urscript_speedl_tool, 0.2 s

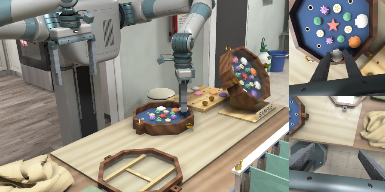R -239 300 1041, 0 100 0, -70 0 -72, 128. L 131 495 1211, 0 100 0, -3 0 100, 37. Base. Camera 566, -2 34 94, 100 5 0

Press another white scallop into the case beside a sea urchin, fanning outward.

speedl(in_tool([0.000, 0.002, 0.001, 0.00, 0.00, 0.00]), a=5) # right
rq_move(0) # right
speedl(in_tool([0.004, -0.001, 0.017, 0.00, 0.00, 0.00]), a=5) # left
rq_move(201) # left
set_base([0.000, 0.000, 0.00])
